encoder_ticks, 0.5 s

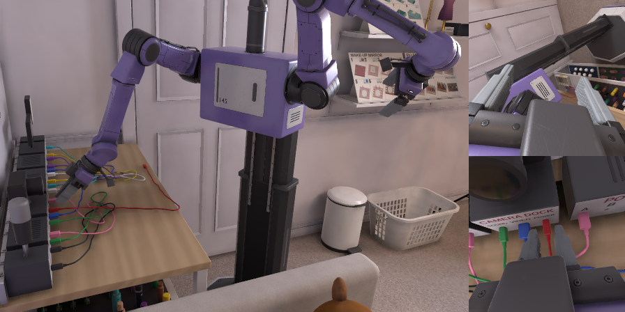R joints 113 -9 -12 102 -149 -29 -160, 568 -353 73, 58 -34 -74, -50 -87 0, 25. L joints 157 -6 -90 124 30 -119 63, 35 438 455, -48 -56 -67, 69 24 -69, 94. Torso joints 837. Base. Camera 1177 722 675, -77 -53 -36, -59 81 5
3336,1951,1913,3210,357,1713,225,25,3832,1985,1027,3461,2394,698,2766,94,837,0,0,2048

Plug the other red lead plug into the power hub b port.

3448,1946,1912,3439,435,1632,314,25,3832,1985,1028,3461,2395,697,2767,94,837,0,0,2048
